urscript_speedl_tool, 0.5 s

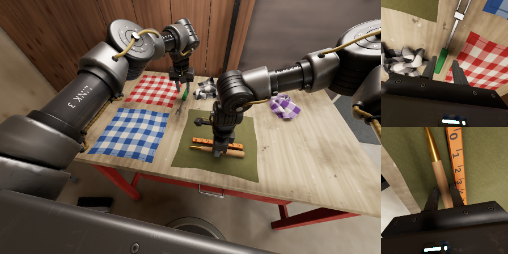R 105 503 296, 0 100 0, 17 0 98, 28. L -37 449 618, 2 99 14, -99 0 12, 38. Base. Camera 1339, 0 77 64, 100 0 0

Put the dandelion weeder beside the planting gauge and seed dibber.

speedl(in_tool([-0.001, -0.001, -0.027, 0.00, 0.00, 0.00]), a=5) # right
rq_move(189) # right
speedl(in_tool([0.001, -0.001, 0.022, 0.01, 0.00, 0.08]), a=5) # left
rq_move(167) # left
set_base([0.000, 0.000, 0.000])
